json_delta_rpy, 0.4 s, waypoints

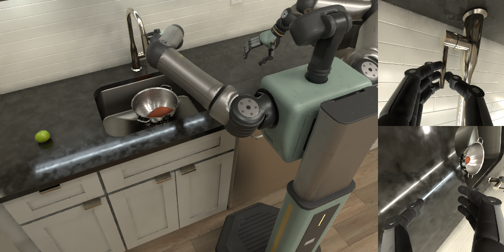R 509 -92 1067, 25 46 -85, 40 75 53, 70, tips 0 -44 145, 23 42 146, 0 43 147, -23 43 147. L 859 303 1074, 89 28 -37, -32 95 -5, 6, tips 0 16 145, 23 -5 146, 0 -8 147, -23 0 144. Camera -511 662 1855, 66 -27 -70, -40 -92 -2

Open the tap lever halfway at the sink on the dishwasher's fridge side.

{"right": {"position": {"x": 0.3, "y": -0.4, "z": -0.2}, "rotation": {"roll": 0.4, "pitch": -0.3, "yaw": 0.0}, "thumb": {"thumb_x": 0.0, "thumb_y": -0.4, "thumb_z": 0.0}, "index": {"index_x": 0.0, "index_y": -0.3, "index_z": 0.0}, "middle": {"middle_x": 0.0, "middle_y": 0.4, "middle_z": 0.0}, "ring": {"ring_x": 0.0, "ring_y": 0.4, "ring_z": 0.0}}, "left": {"position": {"x": -13.4, "y": -0.7, "z": -4.0}, "rotation": {"roll": 0.4, "pitch": -8.2, "yaw": -0.5}, "grip": 0.00, "thumb": {"thumb_x": 0.0, "thumb_y": -11.8, "thumb_z": -5.0}, "index": {"index_x": 0.0, "index_y": 4.8, "index_z": -1.9}, "middle": {"middle_x": 0.0, "middle_y": 8.0, "middle_z": -4.0}, "ring": {"ring_x": 0.0, "ring_y": 1.0, "ring_z": -0.5}}}
